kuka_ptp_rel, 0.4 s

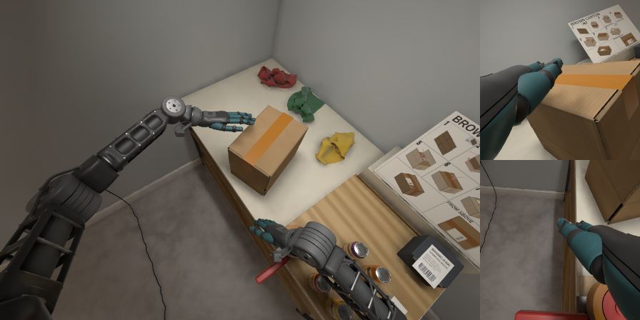R joints 4 35 -41 133 38 -90 42, 265 -65 933, -52 13 -84, 81 39 -44, 30, tips 56 103 75, 27 143 96, 4 153 102, -17 145 97. L joints 53 36 -57 68 118 -56 -56, 618 115 1009, -8 -47 -88, -43 81 -39, 28, tips 55 -104 74, 27 -143 97, 4 -151 104, -18 -145 97. Torso joints 452. Base. Head 10 62. Camera 223 11 1597, 46 8 -88, 17 -98 0

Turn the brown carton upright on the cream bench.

R: PTP_REL {A1 -12.10, A2 0.14, A3 12.96, A4 -0.53, A5 0.35, A6 19.91, A7 8.67}
R: GRIP(29.7)
L: PTP_REL {A1 -5.94, A2 -3.26, A3 6.06, A4 -6.89, A5 10.83, A6 -3.25, A7 1.90}
L: GRIP(29.2)
